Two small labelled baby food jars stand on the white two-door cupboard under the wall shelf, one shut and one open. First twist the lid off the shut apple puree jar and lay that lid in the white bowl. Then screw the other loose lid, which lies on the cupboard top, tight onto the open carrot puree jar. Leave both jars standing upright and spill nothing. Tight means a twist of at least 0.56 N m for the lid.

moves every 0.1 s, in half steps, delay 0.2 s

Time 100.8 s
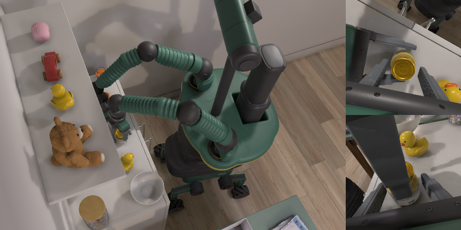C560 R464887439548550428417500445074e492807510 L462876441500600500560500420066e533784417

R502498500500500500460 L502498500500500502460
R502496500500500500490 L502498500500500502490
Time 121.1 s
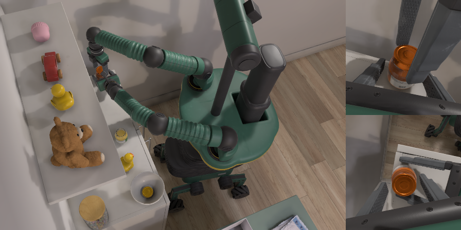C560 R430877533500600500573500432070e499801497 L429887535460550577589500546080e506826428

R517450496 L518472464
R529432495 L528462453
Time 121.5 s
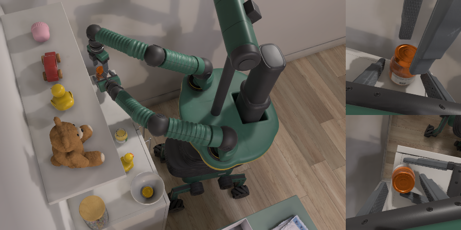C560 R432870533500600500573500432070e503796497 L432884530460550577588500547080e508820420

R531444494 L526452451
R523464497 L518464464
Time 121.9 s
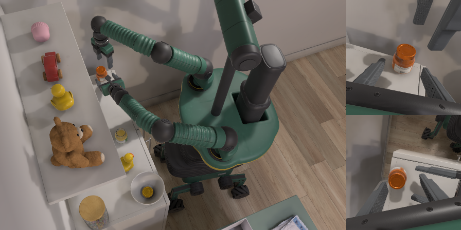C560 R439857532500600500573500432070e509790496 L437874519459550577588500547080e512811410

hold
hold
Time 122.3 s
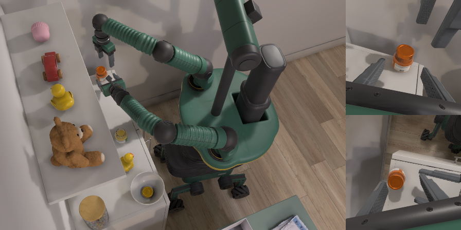C560 R440856532500600500573500432070e509790496 L438873518460550577589500546080e513810410

hold
hold
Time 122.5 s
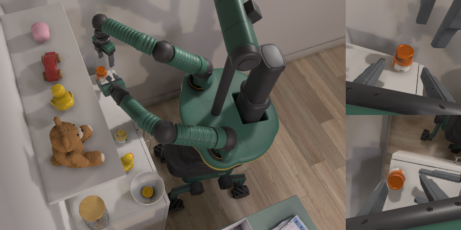C560 R440856532500600500573500432070e509790496 L438873518460550577589500546080e513810410

hold
hold
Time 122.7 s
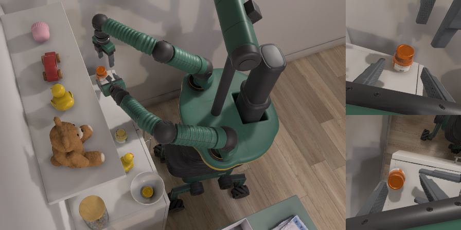C560 R439856532500600500573500432070e509790496 L438873518460550577589500546080e513810410

hold
hold
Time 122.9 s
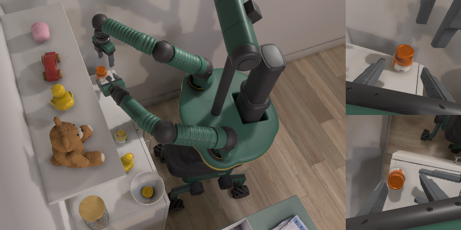C560 R439856532500600500573500432070e509790496 L438873518460550577589500546080e513810410

hold
hold
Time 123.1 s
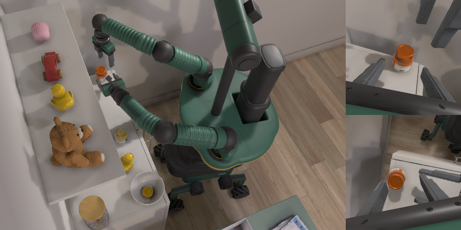C560 R439856532500600500573500432070e509790496 L438873518460550577589500546080e513810410

done
